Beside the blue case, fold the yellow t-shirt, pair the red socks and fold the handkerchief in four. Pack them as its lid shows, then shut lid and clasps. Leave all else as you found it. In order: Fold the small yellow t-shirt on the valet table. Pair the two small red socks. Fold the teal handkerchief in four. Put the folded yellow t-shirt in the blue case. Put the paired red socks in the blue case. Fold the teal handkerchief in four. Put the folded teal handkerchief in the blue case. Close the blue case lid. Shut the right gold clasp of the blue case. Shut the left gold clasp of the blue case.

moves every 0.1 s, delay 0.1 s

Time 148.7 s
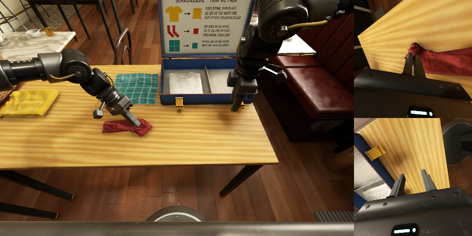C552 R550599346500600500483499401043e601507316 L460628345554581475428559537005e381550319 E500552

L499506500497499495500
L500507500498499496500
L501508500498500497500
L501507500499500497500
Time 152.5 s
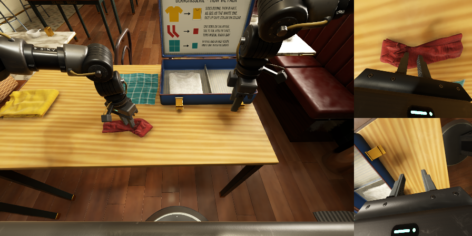C552 R550599346500600500483499401043e600507316 L449634350505600498410505544023e396540327 E500552

L492501502501500504500
L492500503
L493499503
L493499503
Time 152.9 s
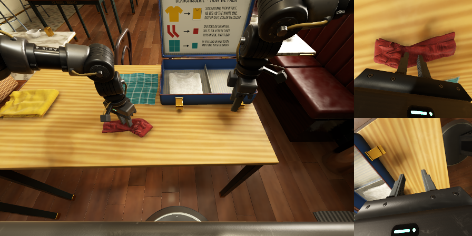C552 R550599346500600500483499401043e600507316 L446634351500600499410501544023e397539328 E500552

L493500503
L493500503
L493499503
L494498503501500500503
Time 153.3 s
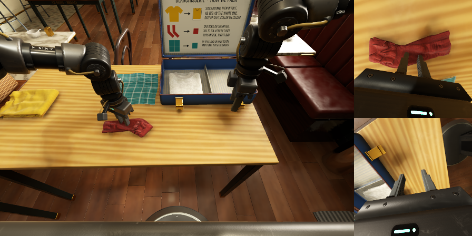C552 R550599346500600500483499401043e601507316 L443634353500600499410501544023e395539327 E500552

L494496503501498500500
L495494503500497500500
L496491503500495500500
L496489502500494500500
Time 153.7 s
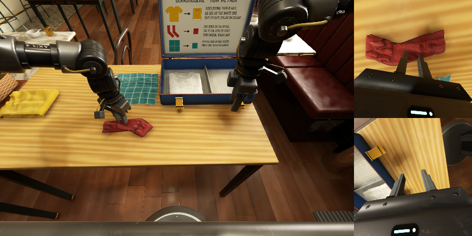C552 R550599346500600500483499401043e601507317 L441632354500600500409500541026e393538326 E500552

L495489501500493500500e499490498
L494489501500493500504e497490497
L493489500500492500500
L491490498500491500503
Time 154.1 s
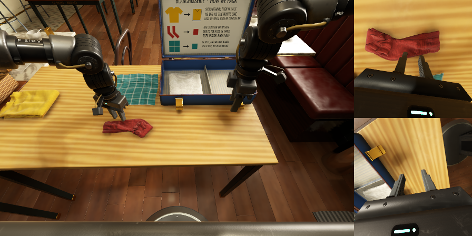C552 R550599346500600500483500401043e600507317 L439628355500600500405500532030e392535325 E500552

L490489497500489500500
L489489496500488500503
L487489494500486500500
L487490494500486500500e491491492
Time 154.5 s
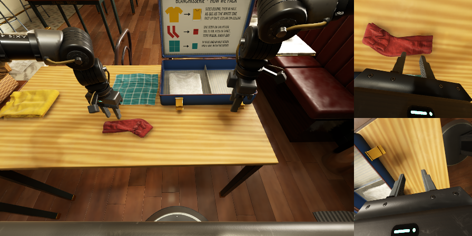C552 R550599346500600500483499401043e601507317 L434624353500600500401500516036e388533322 E500552

L491494496499491501500e495491495
L497497499
L500500500500500500500
hold
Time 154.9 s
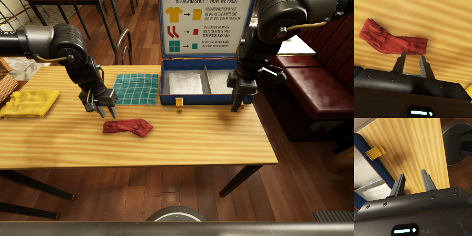C552 R550599346500600500483499401043e601507317 L431622352500600500400500505036e385531320 E500552

hold
L512500496500505500495
L525501493500509500490
L533502492500511500500
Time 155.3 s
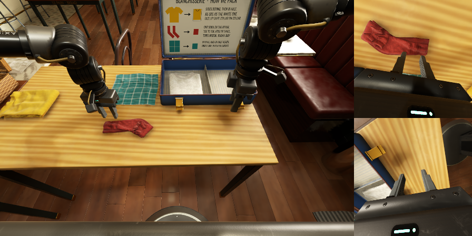C552 R550599346500600500483500401043e601507317 L435622351500600500400500510036e386531320 E500552

L532503493500510500490
L531504493500509500500
L530505493500509500496e526499512
L531506492500509500500
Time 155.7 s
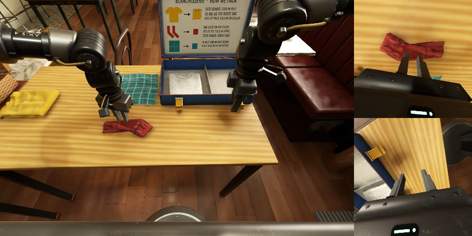C552 R550599346500600500483499401043e600507317 L448623348500600500403500524017e395531325 E500552

L533507491500509500495
L536510490500509500500
L537512489500509500497
L535514489500508499500
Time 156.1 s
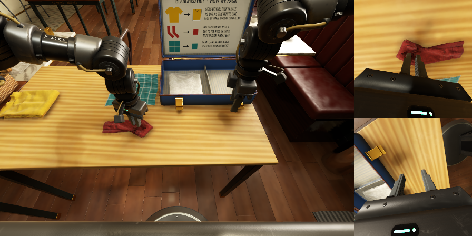C552 R550599346500600500483499401043e600507317 L462627344499600500407499536008e406533330 E500552

L530514490500507499500
L520512494500505500500
L511510496
L503508499500501500500e505502501
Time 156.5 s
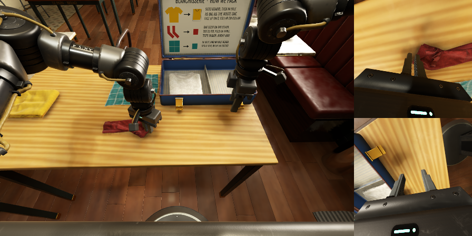C552 R550599346500600500483499401043e600507317 L473633341500600500410500544008e418538334 E500552

L499507500
L497506501
L496505502
L495504502
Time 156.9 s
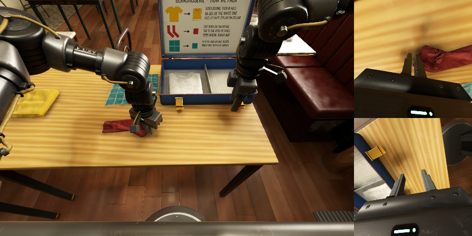C552 R550599346500600500483499401043e600507317 L472635341500600500411500545008e419538334 E500552

L495503502
L495502502
L494501503
L492500503
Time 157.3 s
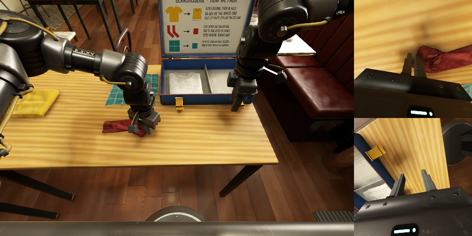C552 R550599346500600500483499401043e600507317 L470636342500600500411500545008e417539334 E500552

L491500504
L491500504
L491500504
L491500504
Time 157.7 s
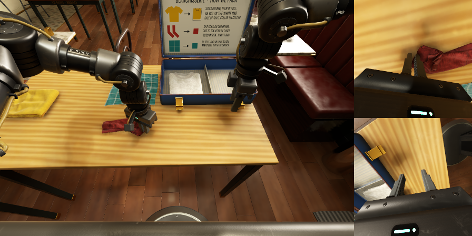C552 R550599346500600500483499401043e601507317 L467636343500600500411500545008e414539333 E500552

L491500504
L490500504
L490500504
L494500503
